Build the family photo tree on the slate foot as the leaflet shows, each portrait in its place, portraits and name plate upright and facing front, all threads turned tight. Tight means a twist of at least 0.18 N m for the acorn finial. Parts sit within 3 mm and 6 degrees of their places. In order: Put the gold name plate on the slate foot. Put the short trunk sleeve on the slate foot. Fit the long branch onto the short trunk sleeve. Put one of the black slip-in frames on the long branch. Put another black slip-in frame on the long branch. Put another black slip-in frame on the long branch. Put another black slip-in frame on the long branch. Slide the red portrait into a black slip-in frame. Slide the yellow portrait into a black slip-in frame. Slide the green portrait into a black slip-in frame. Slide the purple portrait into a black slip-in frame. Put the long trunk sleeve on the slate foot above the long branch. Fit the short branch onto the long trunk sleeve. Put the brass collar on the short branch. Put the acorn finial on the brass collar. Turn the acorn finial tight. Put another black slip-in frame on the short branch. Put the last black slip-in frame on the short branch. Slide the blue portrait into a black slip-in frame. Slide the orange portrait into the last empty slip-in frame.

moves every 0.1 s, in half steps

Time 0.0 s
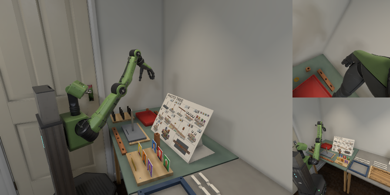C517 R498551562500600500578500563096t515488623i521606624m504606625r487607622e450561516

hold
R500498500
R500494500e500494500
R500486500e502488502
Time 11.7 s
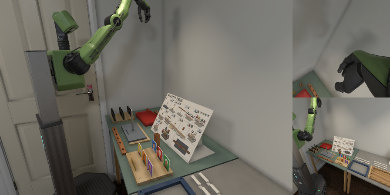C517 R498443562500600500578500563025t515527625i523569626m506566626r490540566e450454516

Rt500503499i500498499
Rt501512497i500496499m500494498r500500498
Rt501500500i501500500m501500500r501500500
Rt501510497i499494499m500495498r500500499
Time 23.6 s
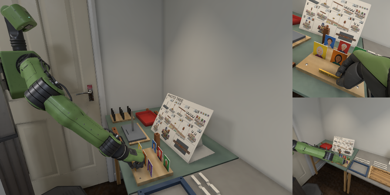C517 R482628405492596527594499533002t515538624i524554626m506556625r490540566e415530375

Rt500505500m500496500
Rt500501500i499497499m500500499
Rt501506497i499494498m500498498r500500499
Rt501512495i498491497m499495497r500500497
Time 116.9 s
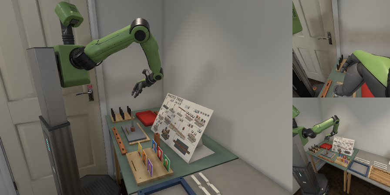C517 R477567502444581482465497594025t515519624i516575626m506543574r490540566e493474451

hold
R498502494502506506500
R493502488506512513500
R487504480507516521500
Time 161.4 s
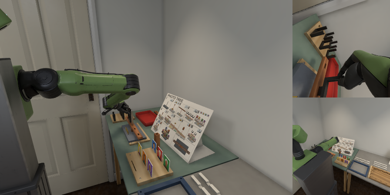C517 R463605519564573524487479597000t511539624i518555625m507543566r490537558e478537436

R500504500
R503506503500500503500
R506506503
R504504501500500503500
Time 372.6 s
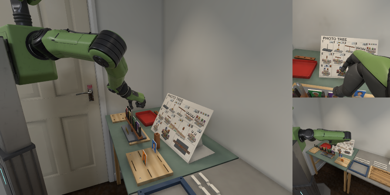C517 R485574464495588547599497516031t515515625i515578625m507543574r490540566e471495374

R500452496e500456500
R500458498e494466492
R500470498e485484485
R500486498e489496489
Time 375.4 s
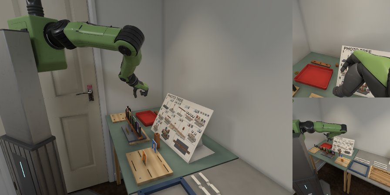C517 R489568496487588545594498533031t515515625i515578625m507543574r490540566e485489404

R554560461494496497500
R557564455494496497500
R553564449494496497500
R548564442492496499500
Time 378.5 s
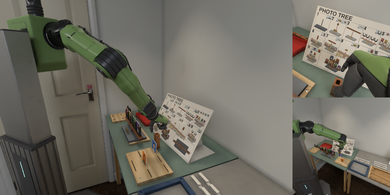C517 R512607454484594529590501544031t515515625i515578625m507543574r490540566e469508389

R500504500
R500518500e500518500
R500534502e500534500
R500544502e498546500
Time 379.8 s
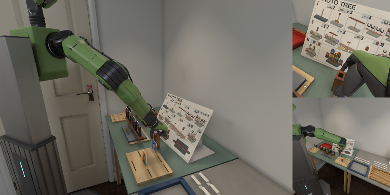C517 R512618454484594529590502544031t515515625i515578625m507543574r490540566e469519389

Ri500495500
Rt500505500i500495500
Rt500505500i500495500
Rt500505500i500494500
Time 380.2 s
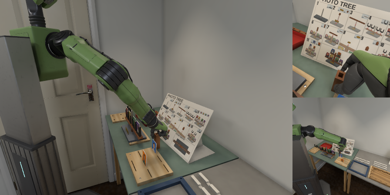C517 R512618454484594529590502544019t515523625i515571626m507543574r490540566e469519389

Rt500506500i500494500
Rt500506500i500494500
Rt500506500i501494500
Rt500504499i501496499
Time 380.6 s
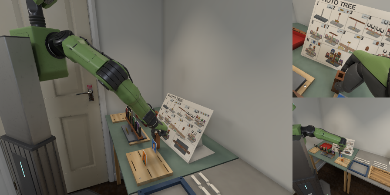C517 R512618454484594529590502544012t515528625i515566626m507543574r490540566e469519389

Rt501511496i502488496m500500498r500501499
Rt501519493i502481493m500500497r500500497
Rt502522492i503479492m500500497
Rt502522493m500500497r500500497
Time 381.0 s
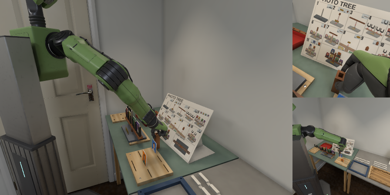C517 R512618454484594529590502544010t515529624i515564625m507544572r490540563e469519389

Rm500500497r500500497
Rm500500497r500500497
Rm500500497r500500497
R500498500
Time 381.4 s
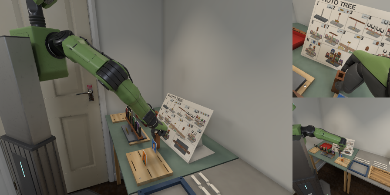C517 R512618454484594529590502544010t515529624i515564625m507544568r490540560e469519389

R502488500492500499500m500500497r500501498
R506476503484500498500
R504460520480496494500m500500497r500501498
R498448544479490492500
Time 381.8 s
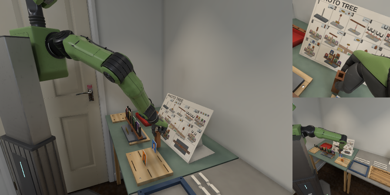C517 R513613455486597521590504544010t515529624i515564625m507544565r490541557e475511392

R487442567483484488500
R478444578489478487500m500501499r499502499
R474444582493476487500
R470444579495474487500
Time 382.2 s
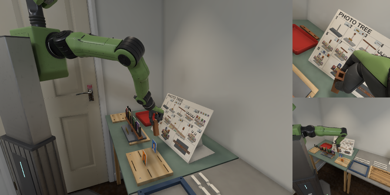C517 R509602470493599510583500556010t515529624i515564625m507545563r490543556e485498404

R466442577497472488500
R462442575497472488500
R457440572497472486500
R453440568498472484500
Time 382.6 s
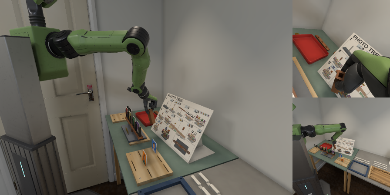C517 R503591484500600507571495570010t515529624i515564625m507545563r489543555e491488415

R449440563498472484500
R446438557498470484500
R441438550498470484500
R440440542498470484500
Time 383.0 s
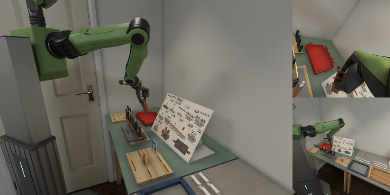C517 R492578497511599506553489584010t515529624i515564625m507545563r489543555e493478426

R447448531497474486500
R456458522497480488500
R469470513497484490500
R477480508499490494500
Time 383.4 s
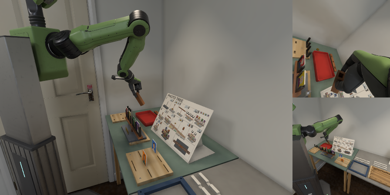C517 R482567503520598506536487592010t515529624i515564625m507545563r489543555e493470434

R487488505500494498500
hold
R500500500500500500500
hold
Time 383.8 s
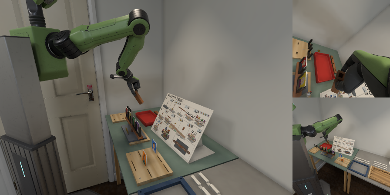C517 R480565504522597507533486594010t515529624i515564625m507545563r489543555e492469435

R500500500
hold
hold
B500500504
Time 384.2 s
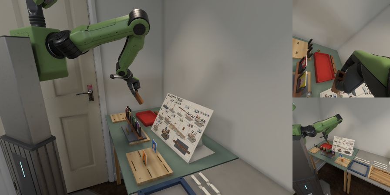C517 R480565504522597507533486594010t515529624i515564625m507545563r489543555e492469435

B500500517
B500500533
B500500541
B500500535
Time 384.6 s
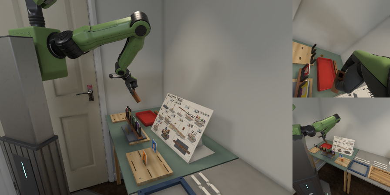C517 R474565515521597509524486596010t515529624i515564625m507545563r489543555e493469445

B500500518
hold
hold
hold
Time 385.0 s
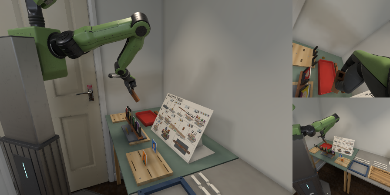C517 R473565516521597509522486597010t515529624i515564625m507545563r489543555e493469450

hold
hold
hold
hold
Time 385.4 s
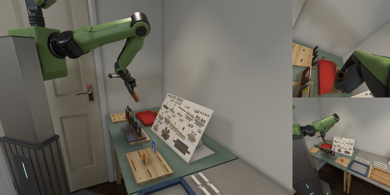C517 R473565516521597509522486597010t515529624i515564625m507545563r489543555e493469449

hold
R500498500
R500494502
R498492500
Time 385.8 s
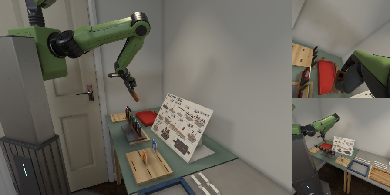C517 R473564516521597509522486597010t515529624i515564625m507545563r489543555e493468449

R498494500
hold
hold
hold
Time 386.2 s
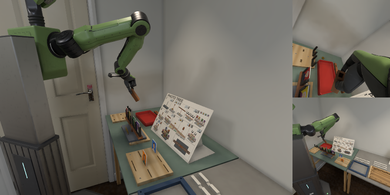C517 R473564516521597509522486596010t515529624i515564625m507545563r489543555e493468449

R505482507505498495500
R505462513510494490500
R503448513513494486500
R500450508514498484500
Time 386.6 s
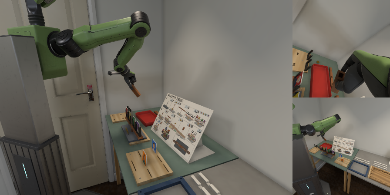C517 R474556519529594517518477596010t515529624i515564625m507545563r489543555e493470443

R490492488504506499500
R481538465495514515500
R477562454487518524500
R476564452485520523500
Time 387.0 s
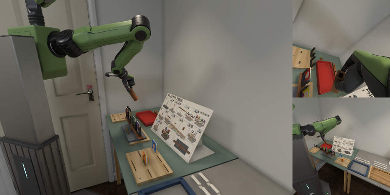C517 R470564511520597510529484594010t515529624i515564625m507545563r489543555e494474441

R477554456486518519500
R479542463488514516500
R485530472491510512500
R490522479494508509500
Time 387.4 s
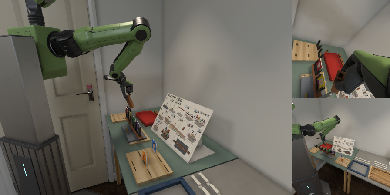C517 R466572504510600502540495592010t515529624i515564625m507545563r489543555e494474446

R494512489
hold
hold
hold
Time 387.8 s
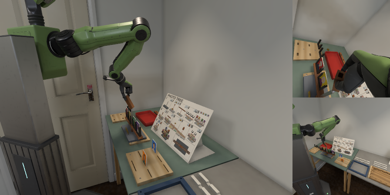C517 R465572503508600501541496591010t516529624i515564625m507545563r489543555e494474447

hold
hold
hold
R504502501
R504500501
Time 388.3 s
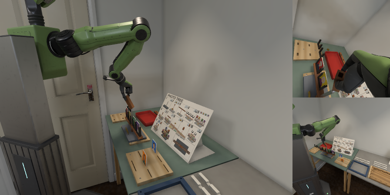C517 R465572503509600501541496591009t516530624i515564625m507545563r489543555e494474448

R504498499
hold
hold
hold
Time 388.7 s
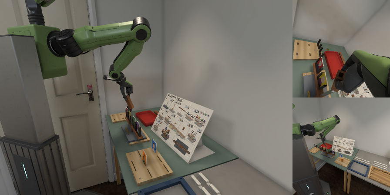C517 R465572503508600500541496591009t516530624i515563625m507545563r489543555e494474447

hold
R500498502t503520493
R500490500e499490504
R500484500e500484502
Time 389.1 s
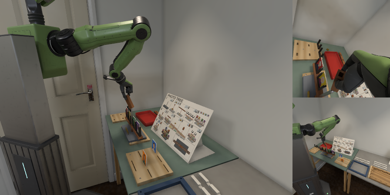C517 R465571503509600500541496591008t517531624i515563625m507545563r489543555e494473448

R500486500e500486500
hold
hold
hold
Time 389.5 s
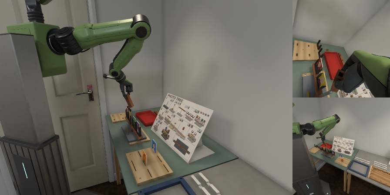C517 R465570503509600500541496591009t517530624i515564625m507545563r489543555e494471448

R502500498502506502500
R503500497505514505500
R505502495508524510500t500519494
R508502493510528512500
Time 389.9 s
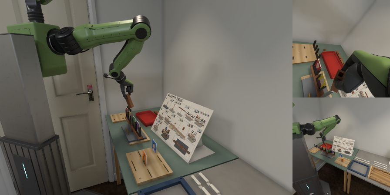C517 R466570502504600504552495585009t517530624i515564625m507545563r489543555e494473446

R510502492510530512500
R512502492510530510500
R509502494510526510500
R507500495509522508500
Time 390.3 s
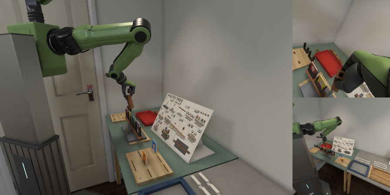C517 R468571501497599511569494572008t516530624i515563625m507545563r489543555e494477440

R503500497505516505500
R503500497503510503500
hold
hold
